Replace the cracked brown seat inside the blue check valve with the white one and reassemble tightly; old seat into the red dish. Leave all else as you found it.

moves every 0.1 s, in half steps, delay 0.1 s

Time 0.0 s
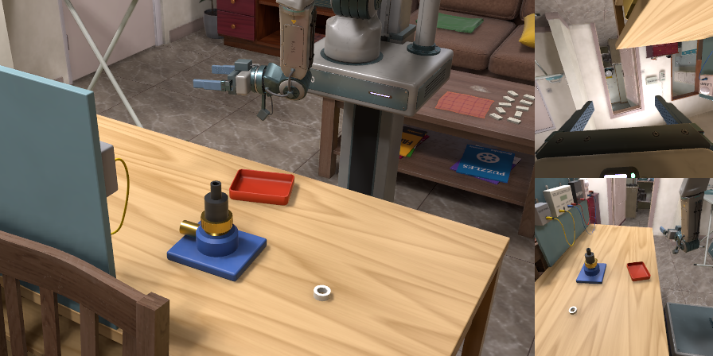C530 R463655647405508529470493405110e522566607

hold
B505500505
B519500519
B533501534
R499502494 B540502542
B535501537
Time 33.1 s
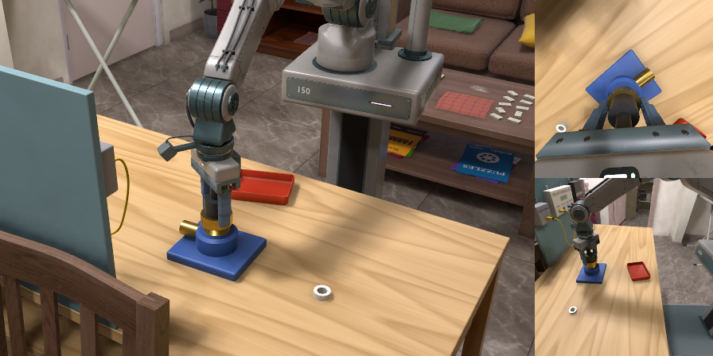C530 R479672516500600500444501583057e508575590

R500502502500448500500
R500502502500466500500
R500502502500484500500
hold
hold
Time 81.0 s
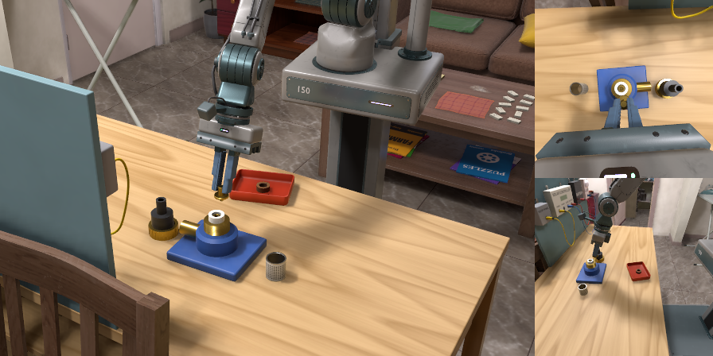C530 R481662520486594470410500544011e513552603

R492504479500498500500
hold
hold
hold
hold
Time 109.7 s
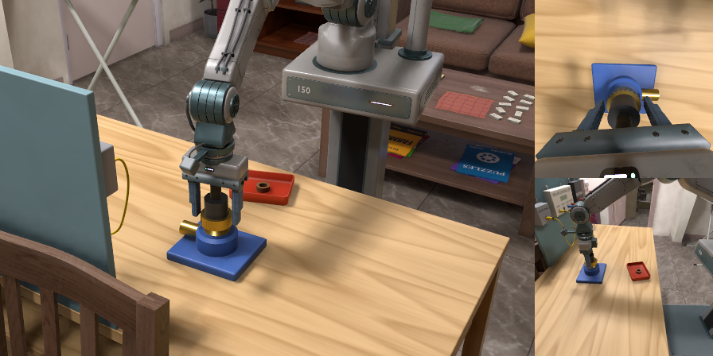C530 R479673516500600500403500525070e505576591

R500500500500394500500
R500500500500394500500
R500500500500394500500
R500502500500394500500
R500500500500394498500
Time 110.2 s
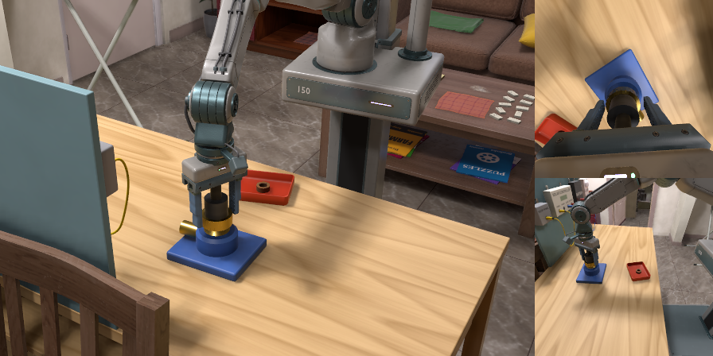C530 R479673515500600500426500433070e499579594

R500500500500394498500
R500500500500394500500
R502500500500394500500
R502500500500394500500
R500500500500394500500e479516510
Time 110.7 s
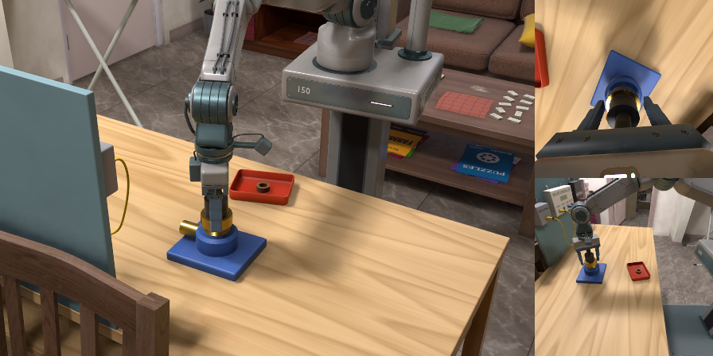C530 R479673515500600500516500401070e495582596

R500500502500398498500
R498500500500408498500
R500502500500422500500
R502500500500442500500
R500498500500462500500
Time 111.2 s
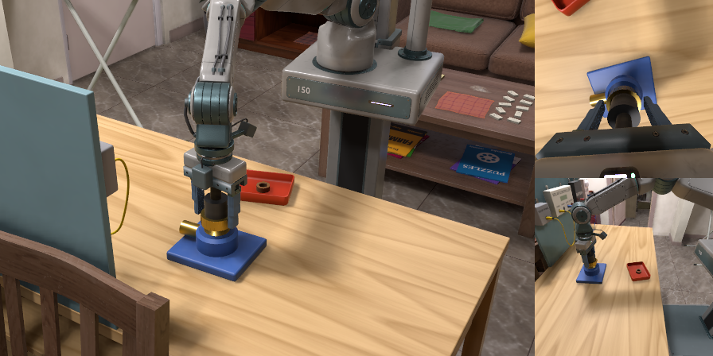C530 R479673515500600500584500446070e491586598

R498500500500480500500
R500500500500494500460
R500500500500500500460
R500500500500504500460
R500500500500516500490
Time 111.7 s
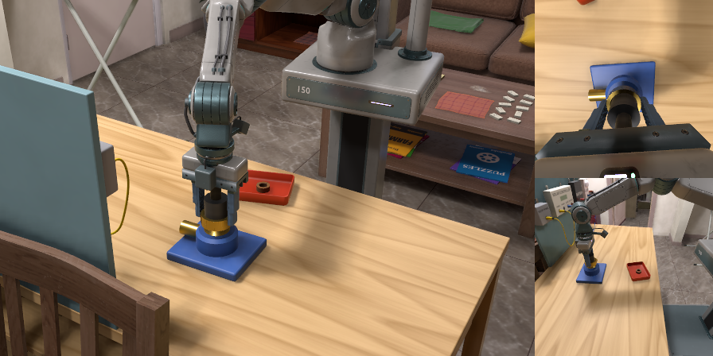C530 R479673515500600500590500457057e490586598

R500500500500534500490
R500500500500554500490
R500500500500572500500
R500500500500588502500
R502500500500600502500
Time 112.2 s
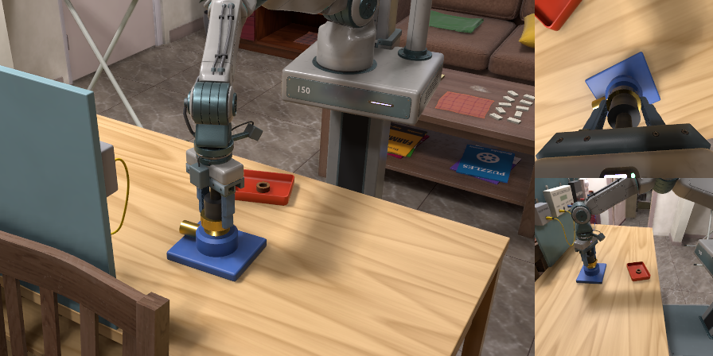C530 R479673516500600500561500421057e492585597

R502500500500606502500e511490495
R502500498500606502500
R500500498500606502500
R500500498500606502500
R500500498500606502500
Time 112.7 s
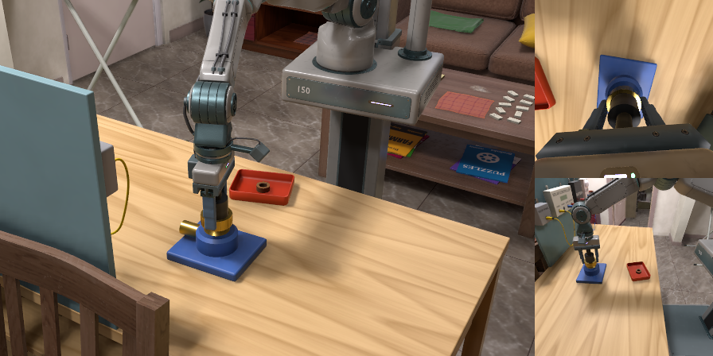C530 R479673516501600500468500405057e495582596

R500500496500606502500
R500500496500606502500
R500500496500606502500
R500500496500606502500
R501500494500606502500
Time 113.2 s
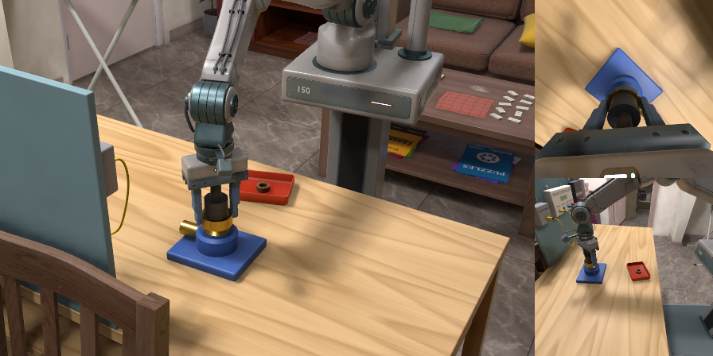C530 R479673516501600500403501474057e501578593

R499500494500606502500
R499500494500606502500
R499500494500606502500e519496490
R499500494500606502500
R499500494500606504500
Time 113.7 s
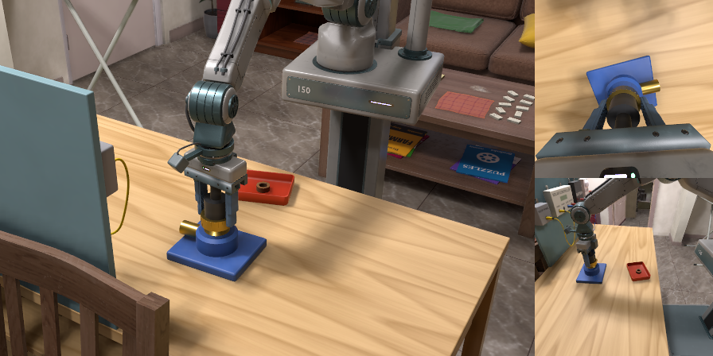C530 R480673516501600500425501566057e506577590

R497500494500606504500
R496500496502606504500
R496500496502606502500
R496500496502606502500
R496500496502606502500
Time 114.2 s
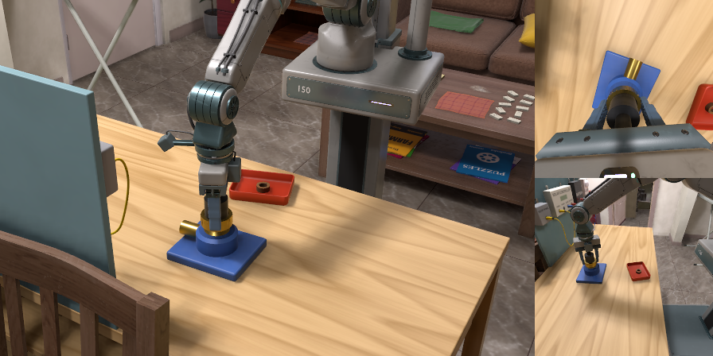C530 R480673516501600499514501599057e512576587

R496498496502606502500
R498498498502606502500
R498498498502606502500
R498498498502602502500e517508490
R498498498502592502500
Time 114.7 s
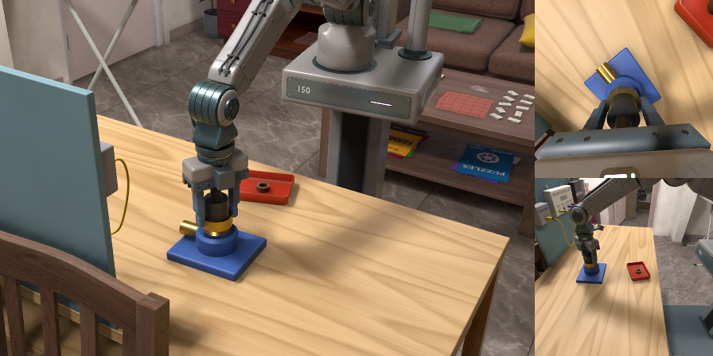C530 R480674515500600500590500543057e519576584

R498498498500578500500
R498498498500558500500
R498498498500538500500
R498498498500520500500
hold
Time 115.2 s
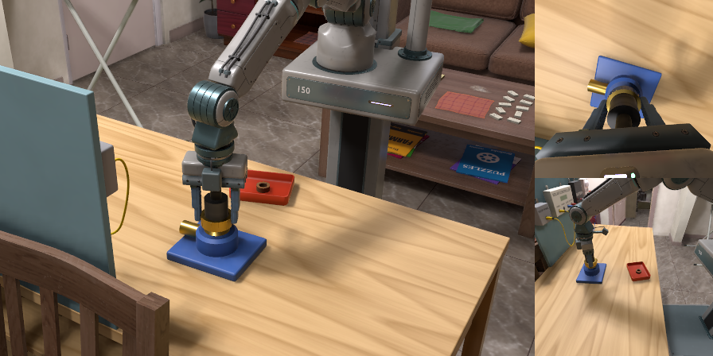C530 R479674515500600500599500488057e522577583

hold
hold
hold
R500498498500498500513
R500498498500496500500
R500500500500484500500
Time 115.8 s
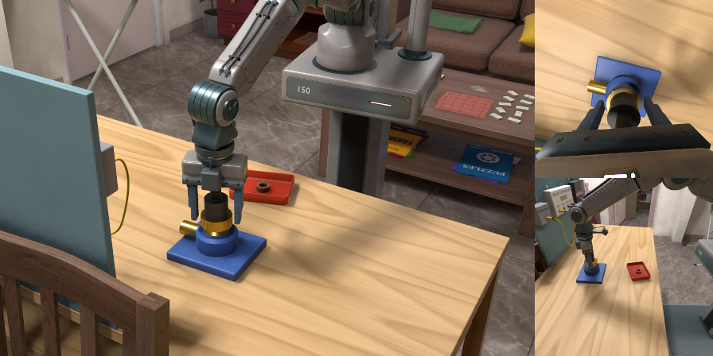C530 R479673515500600500599500487070e522577582

R500502502500466500500
R498500502500446500500
R498500502500428500500
R500500500500410500500
R500500500500400500500
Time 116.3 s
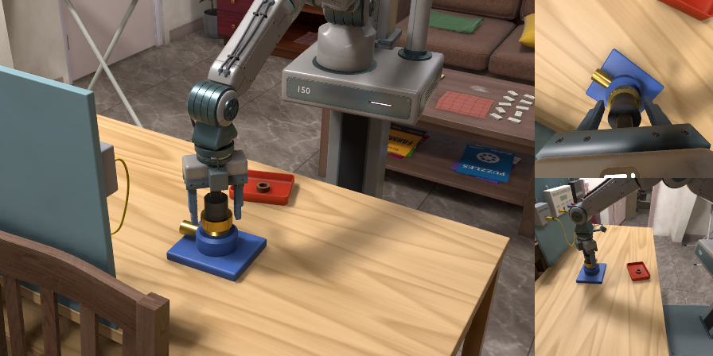C530 R479674515500600500594500533070e520577583

R500498500500396500500
R500498500502394500500
R500500500502394500500
R500502500500394498500
R500500502500394498500
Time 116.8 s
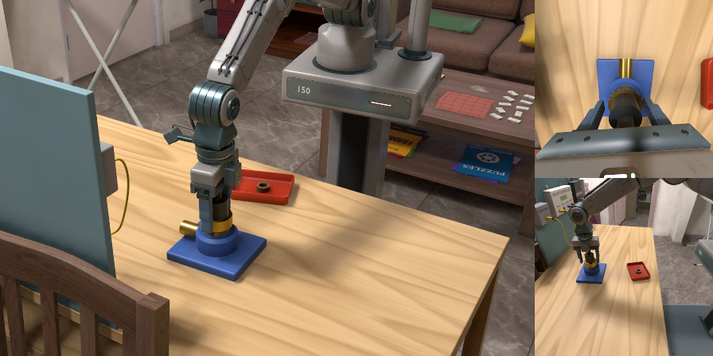C530 R479673515499600500526500597070e515576586

R500500502500394500500
R500500500500394500500
R500500500500394498500
R498500500500394498500e471508513
R500500500500394500500
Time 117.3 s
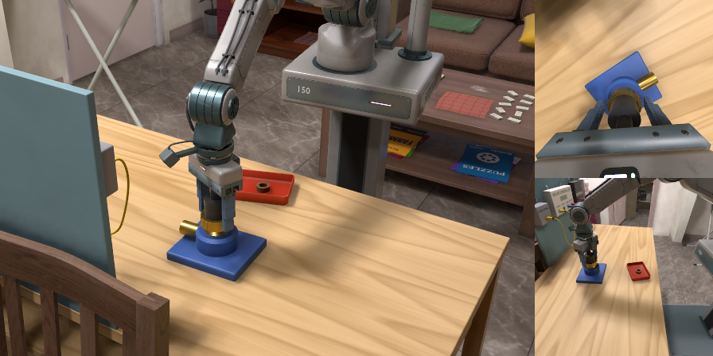C530 R479673515500600500433500574070e509576589

R500500500500394500500
R502500500502396500500
R500500500500396500500
R500500500500394498500
R500500500500394498500
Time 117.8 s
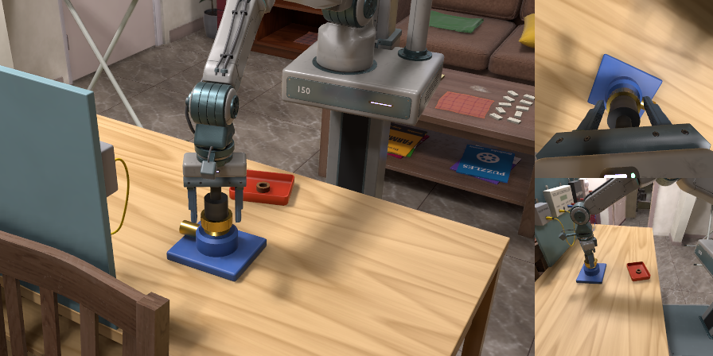C530 R479673515500600500401500486070e503578592

R500500500500394500500
R500500500500394500500
R500500502500394500500e477512512
R500500500500394500500
R500500500500394498500
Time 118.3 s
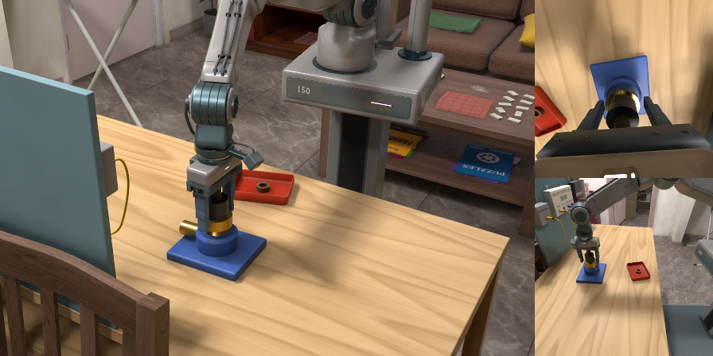C530 R479673515500600500458500409070e497581595

R500498500500394498500
R500500500500394500500
R500500500500394500500
R500500500500396500500
R500500500500408500500
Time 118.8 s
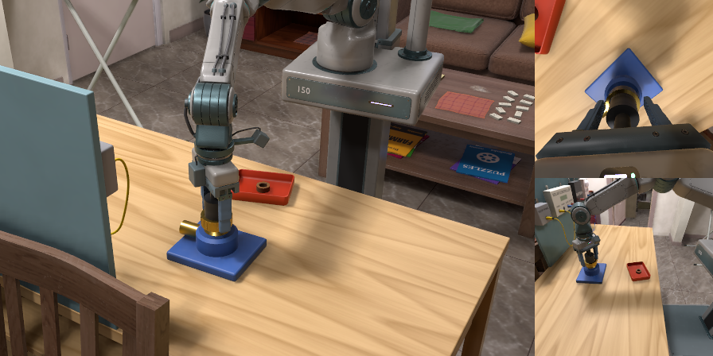C530 R479673515500600500552500415070e493584597

R500500500500422498500
R500500500500442498500
R498500500500462500500
R500500500500480500500e494506503
R502500500500494500460
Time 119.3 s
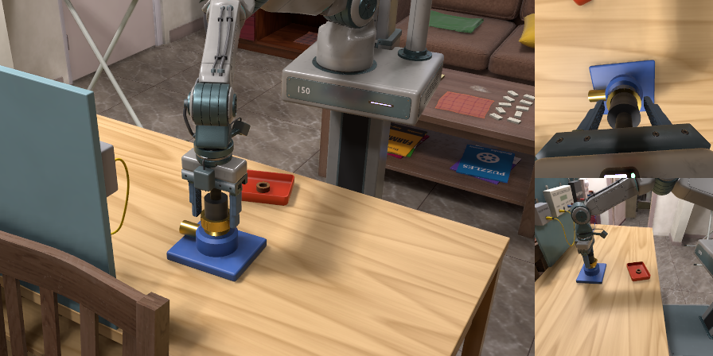C530 R479673515500600500589500454070e491586598

R500500500500500500460
R500500500500504500460
R500500500500516500490
R500500500500534500490
R500500500500554500490
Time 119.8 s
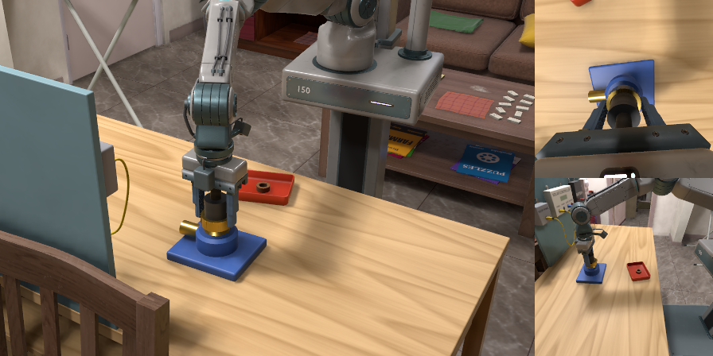C530 R479673515500600500587500450058e490587598

R500500500500572502500
R500500500500588502500
R502500498500600502500
R502500498500606502500
R502500498500606502500e513492491
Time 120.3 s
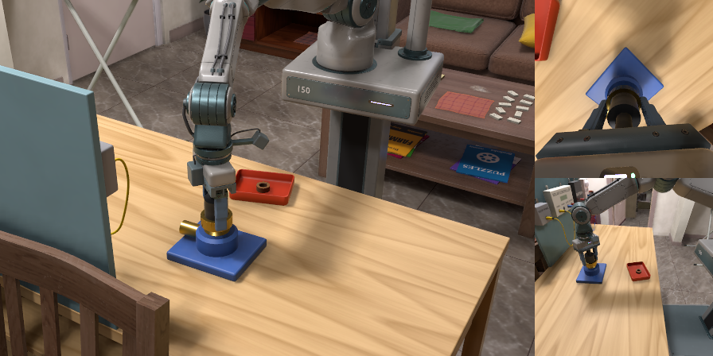C530 R479673516500600500527500404058e493584597

R502500496500606502500
R502500496500606502500
R503500494500606500500
R501500494500606500500
R501500492500606500500
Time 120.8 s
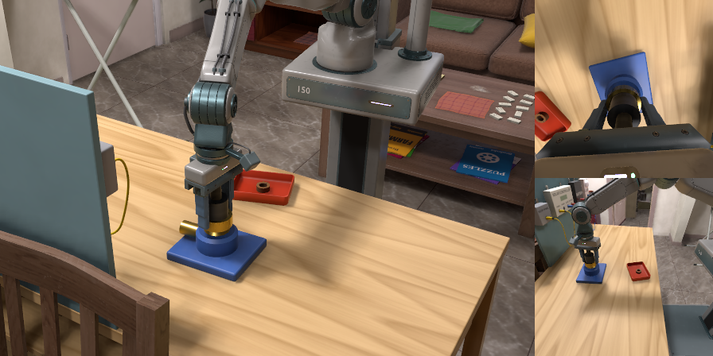C530 R479673516500600500434500425058e497581595

R501500492500606500500
R501500492500606502500
R501500494498606502500
R499500494498606502500
R499500494498606502500
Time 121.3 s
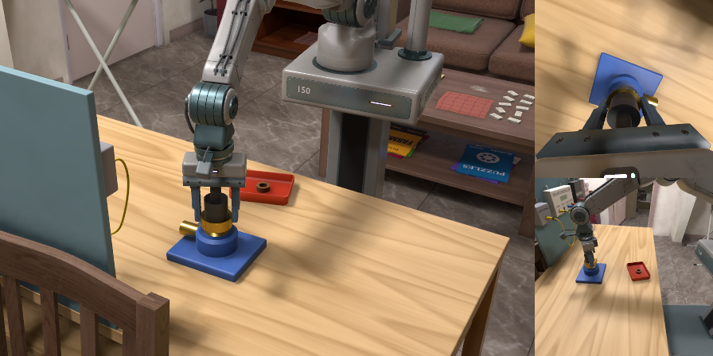C530 R479674516501600501401501513058e503578592

R499500494498606504500e515494491
R497500494500606504500
R497500494500606504500
R496498496500606504500
R496498496500606502500
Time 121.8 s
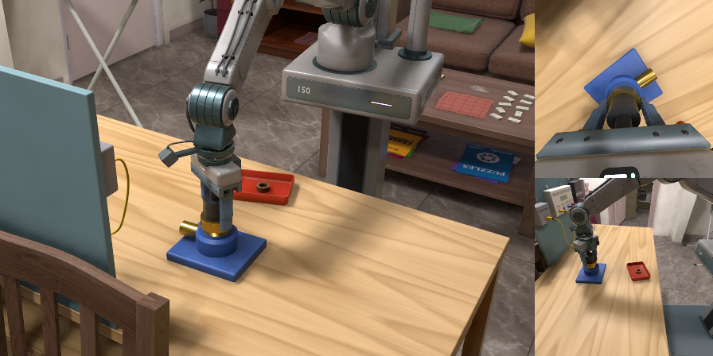C530 R480674515501600500448500585058e508577589

R496498496500606502500
R496498498500606504500
R496498498500606504500
R496498498500606502500
R496498498500606502500
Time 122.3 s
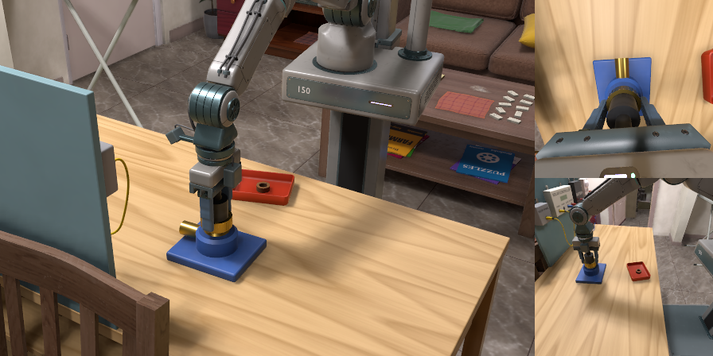C530 R480674515500600500551500586057e514576586

R496498498500606502500
R496498500500604502500
R496498500500594502500
R498498500500578502500
R498498500500558502500
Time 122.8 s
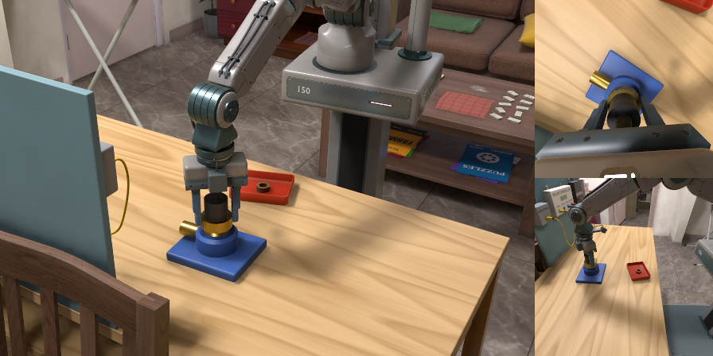C530 R480674515500600500599500511057e520578583

R498498500500538502500
R498498500500520502500
hold
hold
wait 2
R498498500500500502513
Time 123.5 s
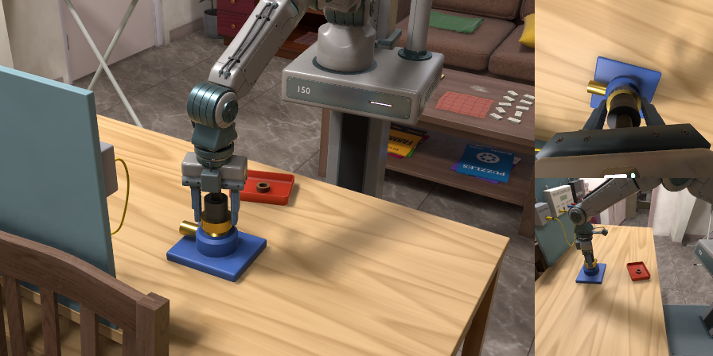C530 R479674515501600500599500487057e522578582

R498498500500496502500
R500498500500482500500
R502500500500466500500
R500500500500446500500
R500500502500426500500
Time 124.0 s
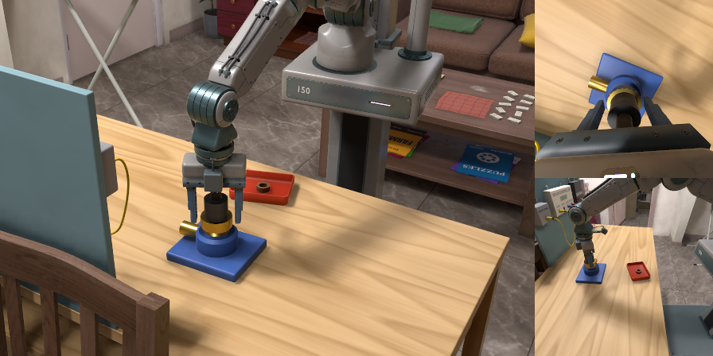C530 R479674515500600500600500505070e522578582

R500500500500408500500
R500500500500396500500
R500500500500392500500e471496513
R500500500500390498500
R498500500500390498500
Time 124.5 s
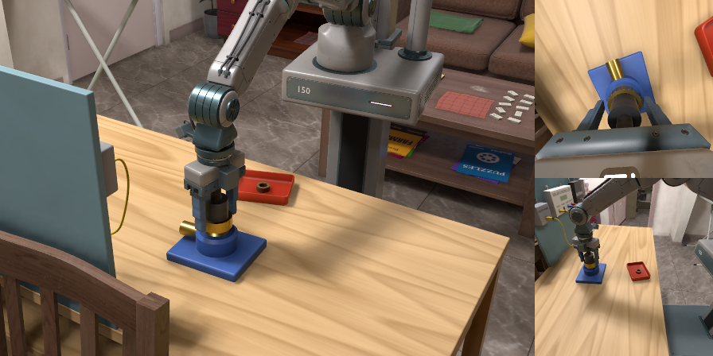C530 R479674515500600500558500581070e516577585

R500500500500390500500
R500500500500390500500
R500500500500392500500
R500500500502392500500
R500500500502390500500
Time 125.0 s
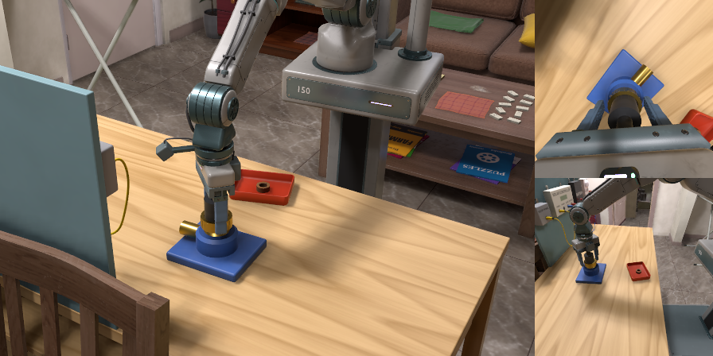C530 R479674515500600499461500592070e510577588

R500500498500390498500
R500500500500390498500
R500500500500390498500
R500500500500390500500
R500500500500392500500
